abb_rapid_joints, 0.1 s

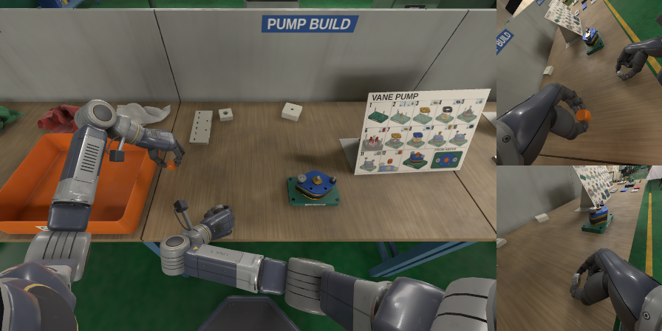R joints -45 29 -37 56 -35 -100 168, 429 97 37, 69 17 -71, 24 -97 0, 12, tips 15 28 124, 15 67 125, 6 43 66, -10 40 59, -21 40 54. L joints 44 47 -44 72 66 -92 -65, 533 245 153, 1 0 -100, -34 94 0, 21, tips 14 -27 124, 24 -63 126, 6 -62 125, -10 -43 56, -22 -42 51. Torso joints 653. Base. Head 0 53. Camera 108 2 706, 60 0 -80, 0 -100 0
T_ROB_R: MoveAbsJ [-45.4,29.3,-37.5,56.1,-34.8,-99.9,168.0], vmax, fine, tool0;
T_ROB_R: g_MoveTo 12.4;
T_ROB_R: Set_thumb [15.3,28.0,123.8];
T_ROB_R: Set_index [14.9,67.3,125.2];
T_ROB_R: Set_middle [6.4,43.4,66.4];
T_ROB_R: Set_ring [-9.6,40.3,58.6];
T_ROB_R: Set_little [-21.4,40.3,53.6];
T_ROB_L: MoveAbsJ [43.7,46.9,-43.9,72.1,66.3,-91.7,-64.5], vmax, fine, tool0;
T_ROB_L: g_MoveTo 20.5;
T_ROB_L: Set_thumb [14.5,-27.2,124.3];
T_ROB_L: Set_index [23.6,-63.1,125.6];
T_ROB_L: Set_middle [5.7,-62.4,124.8];
T_ROB_L: Set_ring [-10.2,-42.9,56.1];
T_ROB_L: Set_little [-22.0,-41.7,50.5];
Set_torso [653.3];
Set_base [0.0,0.0,0.0];
Set_head [0.0,53.0];

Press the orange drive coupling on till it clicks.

T_ROB_R: MoveAbsJ [-44.7,29.2,-37.5,59.0,-35.4,-101.8,166.0], vmax, fine, tool0;
T_ROB_R: g_MoveTo 0.0;
T_ROB_R: Set_thumb [16.3,37.5,121.4];
T_ROB_R: Set_index [16.2,57.4,123.0];
T_ROB_R: Set_middle [6.4,43.4,63.4];
T_ROB_R: Set_ring [-9.7,41.0,57.0];
T_ROB_R: Set_little [-21.4,41.3,51.6];
T_ROB_L: g_MoveTo 6.0;
T_ROB_L: Set_thumb [16.1,-43.2,120.3];
T_ROB_L: Set_index [22.0,-52.9,122.5];
T_ROB_L: Set_middle [5.5,-56.6,122.8];
T_ROB_L: Set_ring [-10.4,-43.1,56.1];
T_ROB_L: Set_little [-21.6,-41.7,50.4];
Set_base [-0.2,0.1,0.0];
